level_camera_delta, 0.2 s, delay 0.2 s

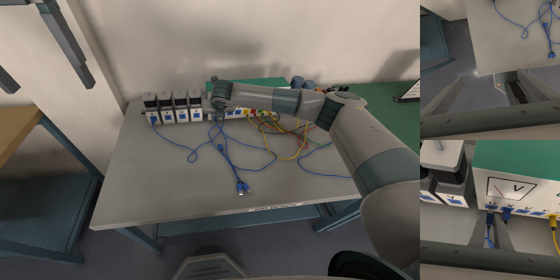R 27 537 618, -6 85 53, 99 0 12, 17. L -302 168 288, 0 100 0, 99 0 12, 128. Base. Camera 591, 0 75 66, 100 0 0

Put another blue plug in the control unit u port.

R498499523500500500484 L500500500 B500500500
